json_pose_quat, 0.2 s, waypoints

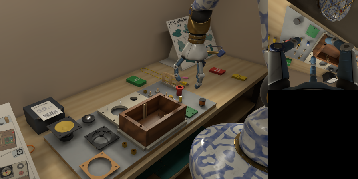R 406 -165 179, 0 0 -100, -1 100 0, 77, tips 0 -47 147, 40 23 146, -40 23 146. Base. Camera -30 545 584, 64 -60 -49, -68 -73 0
{"arm": {"position": [0.406, -0.165, 0.179], "rotation": [0.001, 0.005, -1.000, -0.001], "gripper": 0.077, "thumb": [0.000, -0.047, 0.147], "index": [0.040, 0.023, 0.146], "middle": [-0.040, 0.023, 0.146]}, "base": [0.000, 0.000, 0.000]}

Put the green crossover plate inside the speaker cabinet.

{"arm": {"position": [0.406, -0.165, 0.167], "gripper": 0.078, "middle": [-0.041, 0.023, 0.147]}}
